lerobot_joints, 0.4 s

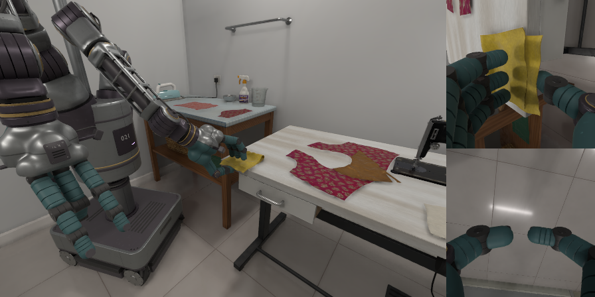R joints 22 24 -19 114 -16 30 -9, 477 -567 181, 0 -1 -100, 96 -28 0, 20, tips 0 -26 208, 37 164 206, 0 23 211, -37 164 206. L joints -65 91 -46 80 -23 40 125, 772 -85 123, 52 58 -63, -30 -57 -76, 38, tips 0 35 231, 37 -32 234, 0 -32 234, -37 -30 234. Torso joints 44. Camera 943 -834 514, -25 88 -39, 96 27 -2
{"right_j1.pos": 22.1, "right_j2.pos": 24.2, "right_j3.pos": -18.8, "right_j4.pos": 114.2, "right_j5.pos": -16.4, "right_j6.pos": 30.5, "right_j7.pos": -9.2, "right_grip.pos": 10, "right_thumb_x.pos": 0.0, "right_thumb_y.pos": -25.8, "right_thumb_z.pos": 208.2, "right_index_x.pos": 36.8, "right_index_y.pos": 163.9, "right_index_z.pos": 206.1, "right_middle_x.pos": 0.0, "right_middle_y.pos": 22.9, "right_middle_z.pos": 210.9, "right_ring_x.pos": -36.8, "right_ring_y.pos": 164.2, "right_ring_z.pos": 206.3, "left_j1.pos": -64.7, "left_j2.pos": 91.0, "left_j3.pos": -46.1, "left_j4.pos": 80.3, "left_j5.pos": -23.5, "left_j6.pos": 40.3, "left_j7.pos": 125.2, "left_grip.pos": 19, "left_thumb_x.pos": 0.0, "left_thumb_y.pos": 34.7, "left_thumb_z.pos": 231.2, "left_index_x.pos": 36.8, "left_index_y.pos": -31.9, "left_index_z.pos": 234.1, "left_middle_x.pos": 0.0, "left_middle_y.pos": -32.0, "left_middle_z.pos": 234.1, "left_ring_x.pos": -36.8, "left_ring_y.pos": -30.2, "left_ring_z.pos": 234.4, "t1.pos": 43.9}

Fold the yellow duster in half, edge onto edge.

{"right_j1.pos": 22.1, "right_j2.pos": 24.2, "right_j3.pos": -18.8, "right_j4.pos": 114.2, "right_j5.pos": -16.4, "right_j6.pos": 30.5, "right_j7.pos": -9.3, "right_grip.pos": 10, "right_thumb_x.pos": 0.0, "right_thumb_y.pos": -25.7, "right_thumb_z.pos": 208.3, "right_index_x.pos": 36.9, "right_index_y.pos": 164.8, "right_index_z.pos": 206.1, "right_middle_x.pos": 0.0, "right_middle_y.pos": 23.2, "right_middle_z.pos": 211.0, "right_ring_x.pos": -36.9, "right_ring_y.pos": 164.5, "right_ring_z.pos": 205.9, "left_j1.pos": -64.8, "left_j2.pos": 90.9, "left_j3.pos": -46.0, "left_j4.pos": 80.2, "left_j5.pos": -23.4, "left_j6.pos": 40.6, "left_j7.pos": 125.2, "left_grip.pos": 14, "left_thumb_x.pos": 0.0, "left_thumb_y.pos": 28.2, "left_thumb_z.pos": 231.2, "left_index_x.pos": 36.9, "left_index_y.pos": -25.5, "left_index_z.pos": 234.1, "left_middle_x.pos": 0.0, "left_middle_y.pos": -25.6, "left_middle_z.pos": 234.1, "left_ring_x.pos": -36.9, "left_ring_y.pos": -22.8, "left_ring_z.pos": 234.4, "t1.pos": 43.9}
